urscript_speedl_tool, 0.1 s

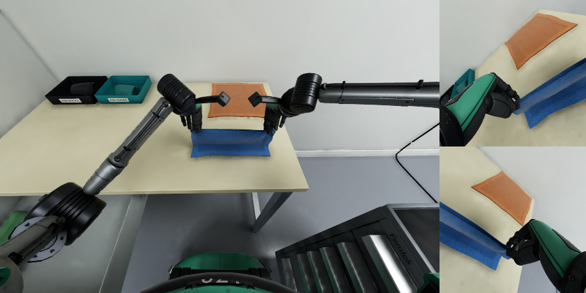R 169 389 398, 0 100 -3, 1 3 100, 1, tips 14 35 124, 22 52 126, 3 50 125, -12 47 122, -28 49 109. L -78 388 403, -1 100 -2, 0 -2 -100, 1, tips 16 -35 125, 22 -52 126, 3 -49 127, -12 -47 122, -28 -49 110. Base. Head 0 44. Camera 1296, 0 78 63, 100 0 0

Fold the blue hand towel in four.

speedl(in_tool([0.008, 0.077, 0.066, 0.00, 0.00, 0.00]), a=5) # right
rq_move(255) # right
set_thumb([0.000, 0.000, 0.000]) # right
set_index([0.000, 0.000, 0.000]) # right
set_middle([0.000, 0.000, 0.000]) # right
set_ring([0.000, 0.000, 0.000]) # right
set_little([0.000, 0.000, 0.000]) # right
speedl(in_tool([0.001, -0.081, 0.061, -0.07, -0.01, 0.08]), a=5) # left
rq_move(255) # left
set_thumb([0.000, 0.000, 0.000]) # left
set_index([0.000, 0.000, 0.000]) # left
set_middle([0.000, 0.000, 0.000]) # left
set_ring([0.000, 0.000, 0.000]) # left
set_little([0.000, 0.000, 0.000]) # left
set_base([0.000, 0.000, 0.00])
set_head([0.00, 0.00])
